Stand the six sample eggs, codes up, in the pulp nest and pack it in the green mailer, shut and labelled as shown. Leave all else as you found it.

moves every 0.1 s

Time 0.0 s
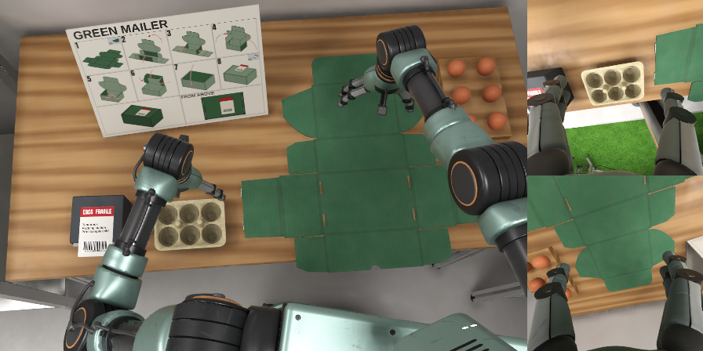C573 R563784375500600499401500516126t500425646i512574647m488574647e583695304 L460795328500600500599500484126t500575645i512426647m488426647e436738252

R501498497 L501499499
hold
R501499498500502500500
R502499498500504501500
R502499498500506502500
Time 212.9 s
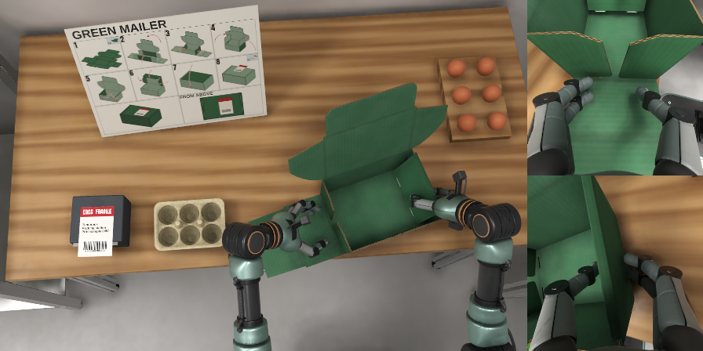C573 R596823332467583544594529516030t500473646i512520646m488522647e620814237 L533825315571566525531503405060t500539646i512462647m488462647e497814225

L500499499
hold
Lt500502500i500498500m500498500
Lt500516501i500485501m500484501
Lt500539496i500466497m500466497
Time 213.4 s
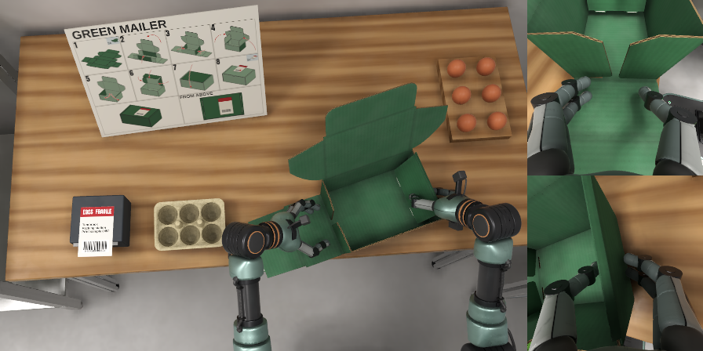C573 R596823332467583544594529516030t500473646i512520646m488522647e620814237 L533825315571566525531503405077t500548647i512454648m488453648e497814225

Lt500552486i500450489m500450489
Lt500546480i500454483m500454483
Lt500528483i500470485
Lt500513490i500483489m500483489
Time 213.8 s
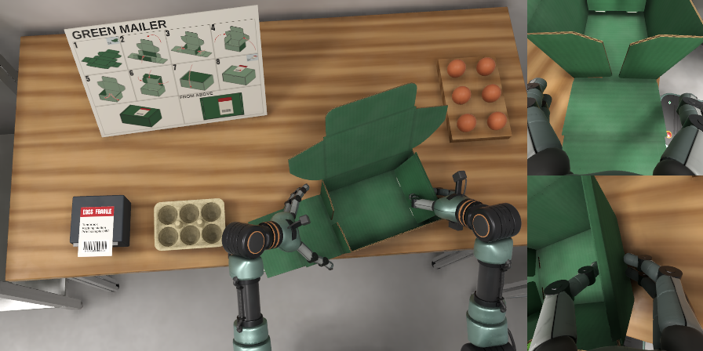C573 R596823332467583544594529516030t500473646i512520646m488522647e620814237 L533825315571566525531503405126t500596632i512404633m488404633e497814225

hold
hold
hold
L513503505501501500500
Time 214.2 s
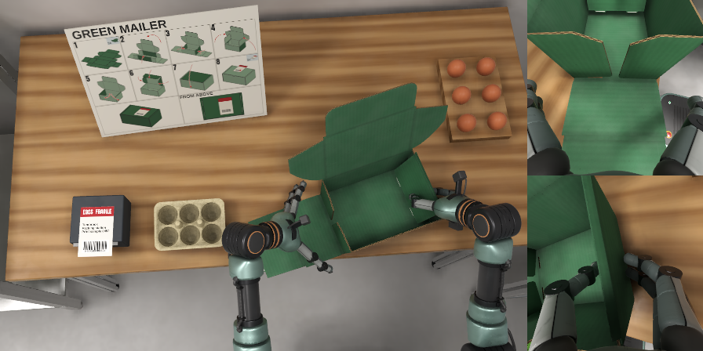C573 R596823332467583544594529516030t500473646i512520646m488522647e620814237 L533826315571566525531503405126t500602626i512398629m488397629e497814225

L526506511
L531505512
L526502509t500496503i500505503m500505503
L516500504501500501500t500488510i500514508m500514508
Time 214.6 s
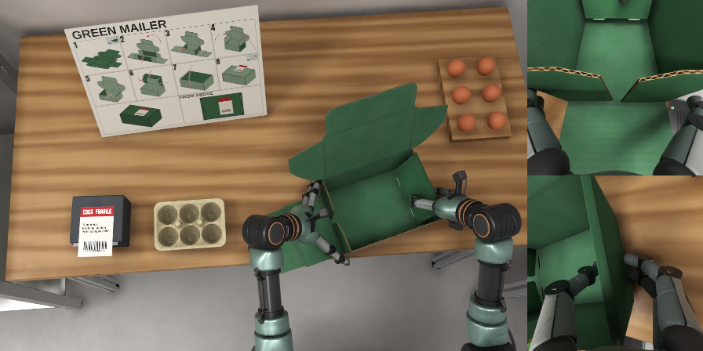C573 R596823332467583544594529516030t500473646i512520646m488523647e620814237 L544828320571565525530504405126t500600627i512400630m488400631e508814229

L506498499t500488510i500513508
L502498497t500488510i500497498m500512508
L502498497500501500500t500500499m500512508
L503498498t500502498m500511508
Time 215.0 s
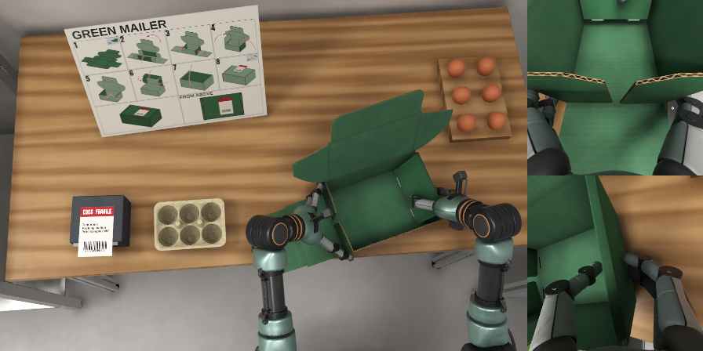C573 R596822332467583544594529516032t500474646i512520646m488525647e620814237 L545827319571566525530504405126t500591635i512401631m488414639e510814229

L502497498t500500499i500500501m500505504
Lt500491506i500505503m500503501
Lt500485509i500509506m500507502
Lt500483510i500511507m500512504
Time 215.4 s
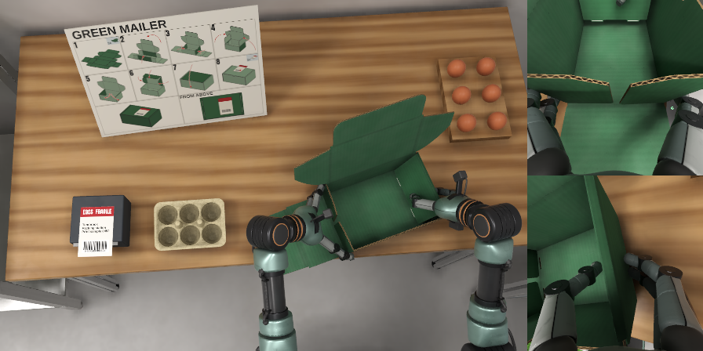C573 R597822332467583544594528516032t500474646i512520646m488526647e620814237 L545827319571566525530504405126t500588637i512405633m488416640e510814229

Li500507505m500513505
L501499502501502500500i500504503m500513506
L500499505501503500500t500488506m500514506
Ri500500501 L499499509501504500500
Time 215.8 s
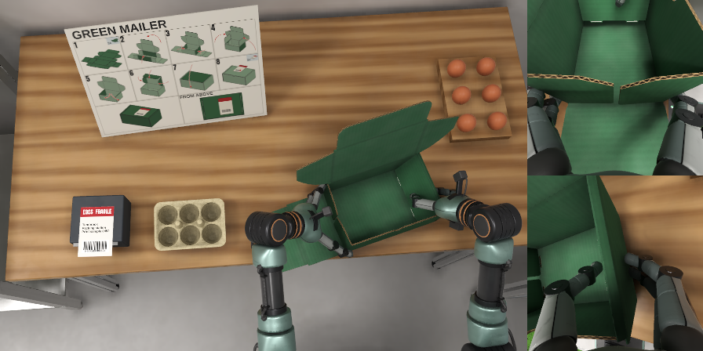C573 R597822332467583544595528516032t500474646i512521646m488526648e620814238 L545827320572565523527504404126t500586639i512408635m488418641e509813231

L499500511501506501500i500503501m500515506
R498500499500499501500 L498500513501507501500
R498499498500498501500 L498499513501507500500
Ri500498499 L498499514501507500500t500486506i500503501m500518507
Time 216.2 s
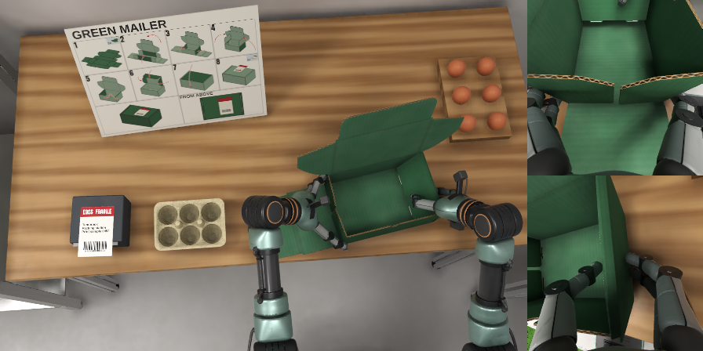C573 R597822332466583544594529518033t500474646i512522647m488526648e621814238 L544827325574565515517504402126t500586639i512409636m488418641e508809238

R498499499500498500500 L499499514501508500500
R498499499500497500500 L499499514501508500500i500501500m500519507
R498498499 L500499513501507500500
R499498499500498501500 L500499511501506501500t500487506m500520507
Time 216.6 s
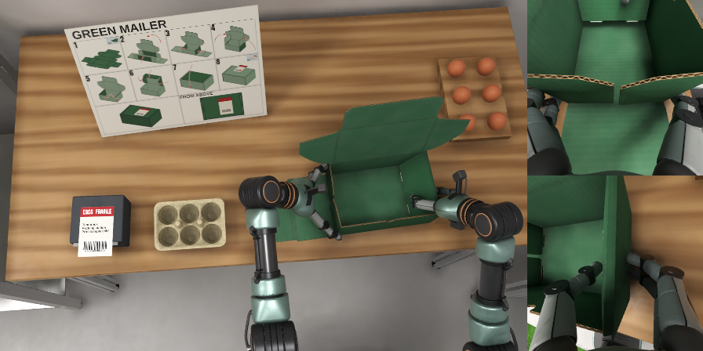C573 R596822332466583543594528520034t500474646i512524647m488526648e621814238 L544827331575565508507504400126t500586639i512410635m488418642e506802247

R498498499500498501500 L501499509501506500500
L501499506501504500500i500500501m500521508
R498498499
hold
hold
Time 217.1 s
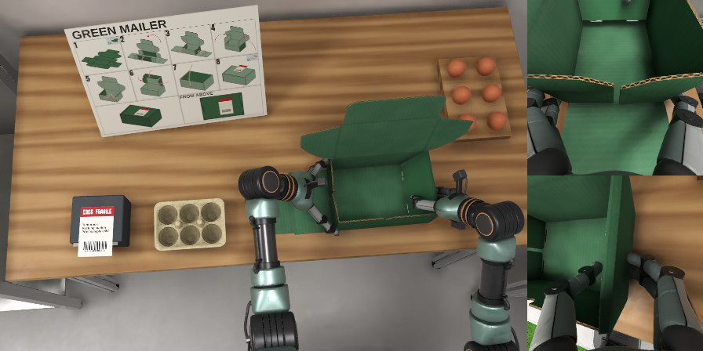C573 R596822331465583543593529521033t500474646i512524647m488525648e622814238 L543827333575566505503504400126t500586639i512409635m488418642e506797251

R501498500499498500500i500497500m500497500 Lt500488506i500501500m500523508
R503497501498497500500t500505499i500496499m500495499
R504498501500498500500t500514495i500489496m500488496 Li500500499
R503500501t500523491i500482493m500482493
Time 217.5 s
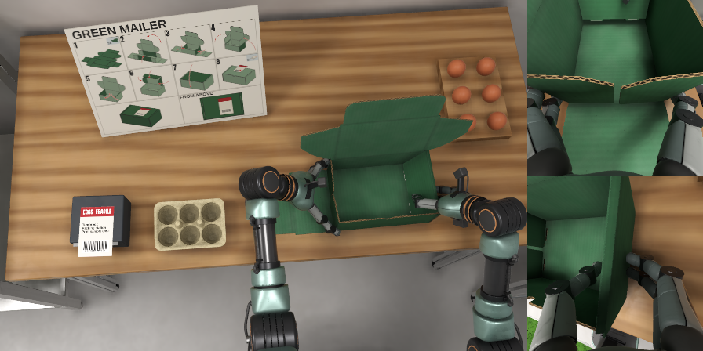C573 R597822332464584541593529523027t500477645i512521646m488522647e624813240 L544827333575566505503504400126t500586639i512409635m488419642e506798251

R503501500t500523490i500481493m500481492 Lt500489506i500508505m500521508
R502500500501499501500t500516493i500482494m500482493
R502500500t500510497i500484495m500484495
R502499500500499502500t500511496 Lt500488506i500503503
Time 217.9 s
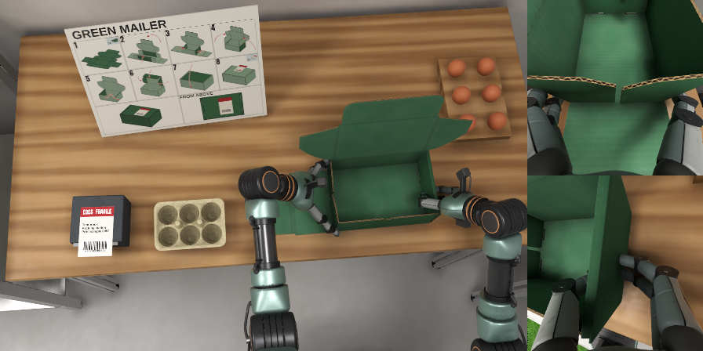C573 R599822332463583542593529524006t500489641i512513644m488513644e626814239 L543827333575566505503504400126t500588638i512413638m488420643e506798251

R501499499500498504500t500513495i500485495
R501498499500498504500t500515493i500485494m500485494
R500498499500498503500t500515493i500484494 Li500505502m500518506
hold
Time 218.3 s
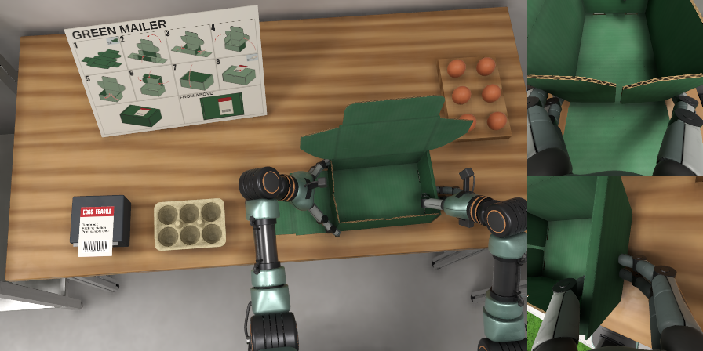C573 R599822332459582540591533526006t500488642i512512645m488512645e629814240 L544827333575566505503504400126t500588638i512412638m488420643e506798251

Rt500514494i500486495m500486495
Rt500516493i500484493m500484494
hold
R499499499500500500500t500517492i500483493m500483493
R499501500500501499500
R499502500500502498500
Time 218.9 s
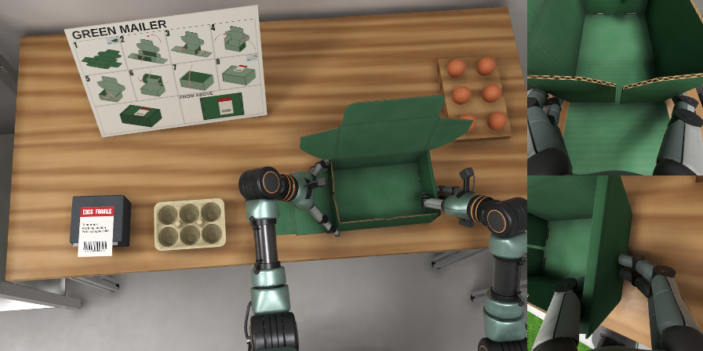C573 R599822332460582541591532525006t500489643i512512645m488512645e629814240 L544827333575566505504504400126t500588638i512413638m488420643e506798251

R498502499500502497500
R498502499
hold
hold
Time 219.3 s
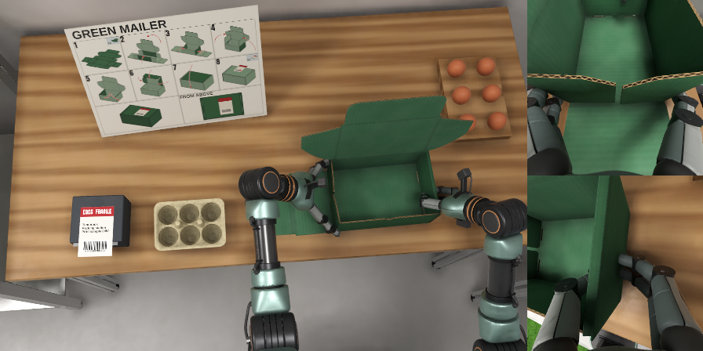C573 R599823332463583541593529524005t500489643i512512645m488512646e627814239 L544827333575566505504504400126t500588638i512413638m488420643e506798251

R499500499500500500500
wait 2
Lt500491504m500514505
L500499498t500497502i500501501m500505502
L499498498t500501500i500499500m500499500
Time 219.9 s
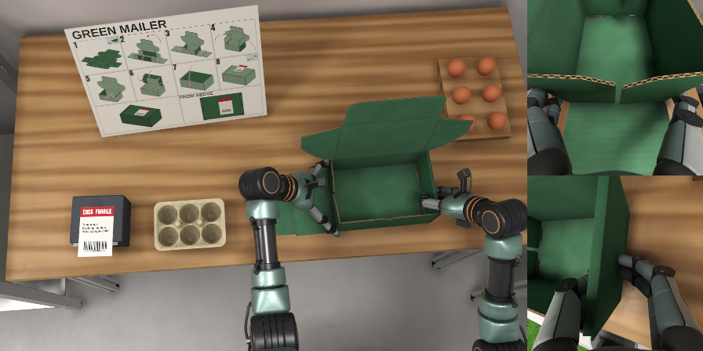C573 R599823332463583541593529523005t500489643i512512645m488512646e626814239 L543827333575566505504504400126t500588638i512412637m488420643e506798251

L497496498t500502499i500498499m500498499
L492491498t500503498i500496498m500497498
L485485497500500500500t500504496i500495497m500496497
Rt500511495i500487494m500487494 L480480491498497500500t500511490i500488493m500483489
